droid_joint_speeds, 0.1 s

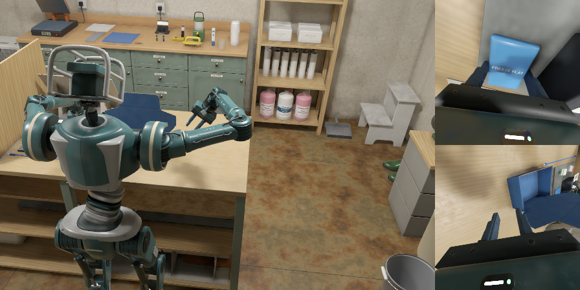R joints 106 69 -106 96 -52 74 -160, 454 -279 214, 0 58 -82, -1 82 58, 35. L joints 86 33 -115 46 103 -56 20, 642 358 26, 21 3 -98, -14 99 0, 74. Torso joints 438. Base. Camera -1090 -533 1156, 83 7 -56, 10 -99 3

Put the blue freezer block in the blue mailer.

[0.00, 0.01, 0.00, 0.01, 0.00, 0.00, 0.00, 0.68, 0.27, 0.15, 0.01, 0.30, -0.09, -0.19, 0.14, 0.41, 0.002, 0.000, 0.000, 0.00]
